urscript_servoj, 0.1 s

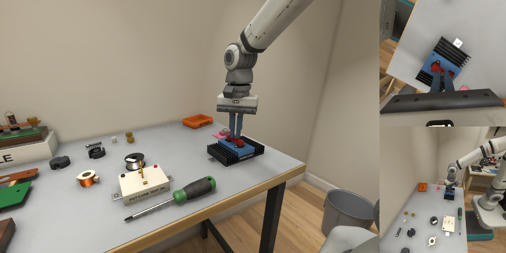R joints 12 6 121 0 52 -130, 449 -80 887, 0 0 -100, 88 47 0, 7. Torso joints 341. Base. Camera 128 344 1107, 74 -57 -35, -62 -78 -3
servoj([0.2061, 0.1064, 2.1179, 0.0056, 0.9159, -2.2718])
rq_move(238)
set_torso([0.341])
set_base([0.000, 0.000, 0.0000])

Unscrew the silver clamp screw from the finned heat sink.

servoj([0.2063, 0.1036, 2.1219, 0.0062, 0.9086, -2.8046])
rq_move(255)
